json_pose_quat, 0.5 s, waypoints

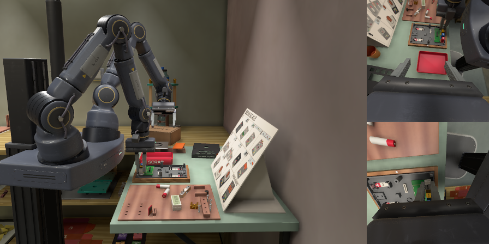R 271 40 38, 0 0 -100, -98 -20 0, 13. L 295 317 159, 14 -69 -71, -98 -20 0, 90. Base. Camera 617 -1022 443, -16 97 -19, 99 17 1
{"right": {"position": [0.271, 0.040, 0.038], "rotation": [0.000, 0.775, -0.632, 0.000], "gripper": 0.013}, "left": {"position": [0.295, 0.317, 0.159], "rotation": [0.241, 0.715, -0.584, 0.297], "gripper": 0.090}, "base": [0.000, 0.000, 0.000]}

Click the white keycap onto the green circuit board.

{"right": {"rotation": [-0.002, 0.775, -0.632, 0.000], "gripper": 0.028}, "left": {"position": [0.296, 0.317, 0.159], "rotation": [0.241, 0.715, -0.584, 0.298]}}
